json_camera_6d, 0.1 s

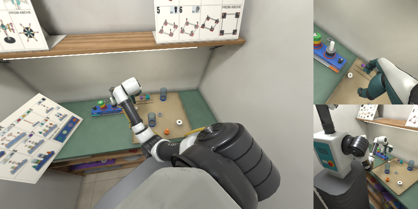R -153 -41 718, -1 64 77, -16 -76 63, 50, tips 15 14 125, 24 79 126, 6 79 125, -10 40 66, -21 39 59. Base. Head -38 50. Camera 720, 0 -64 -77
{"arm": {"position": [-0.153, -0.041, 0.718], "rotation": [-0.987, 0.120, -0.110, -0.162, -0.762, 0.627], "gripper": 0.050, "thumb": [0.015, 0.014, 0.125], "index": [0.024, 0.079, 0.126], "middle": [0.006, 0.079, 0.125], "ring": [-0.010, 0.040, 0.066], "little": [-0.021, 0.039, 0.059]}, "base": [0.000, 0.000, 0.000], "head": [-0.664, 0.872]}

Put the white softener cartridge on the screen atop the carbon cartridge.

{"arm": {"position": [-0.094, -0.027, 0.710], "rotation": [-1.000, 0.012, -0.009, -0.015, -0.765, 0.643], "gripper": 0.051, "thumb": [0.014, 0.014, 0.125], "index": [0.024, 0.080, 0.126], "middle": [0.006, 0.079, 0.125], "ring": [-0.010, 0.040, 0.066], "little": [-0.021, 0.039, 0.059]}, "base": [0.000, 0.000, 0.000], "head": [-0.664, 0.872]}
